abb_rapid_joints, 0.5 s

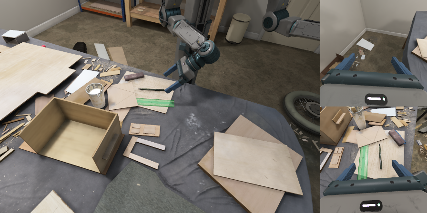R joints -18 -3 112 -48 -105 -75, 276 -368 77, -22 -68 -69, -92 38 -7, 110. L joints 12 8 93 28 -47 147, 698 247 189, 83 -25 -50, -37 -91 -17, 110. Torso joints 883. Camera 795 -661 586, -59 30 -75, 40 91 6
T_ROB_R: MoveAbsJ [-18.2,-2.8,111.7,-48.0,-104.6,-74.7], vmax, fine, tool0;
T_ROB_R: g_MoveTo 110.0;
T_ROB_L: MoveAbsJ [11.5,8.3,93.2,27.7,-47.2,147.3], vmax, fine, tool0;
T_ROB_L: g_MoveTo 110.0;
Set_torso [882.9];

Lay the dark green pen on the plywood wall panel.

T_ROB_R: MoveAbsJ [-18.9,-0.6,109.6,-47.7,-109.2,-73.7], vmax, fine, tool0;
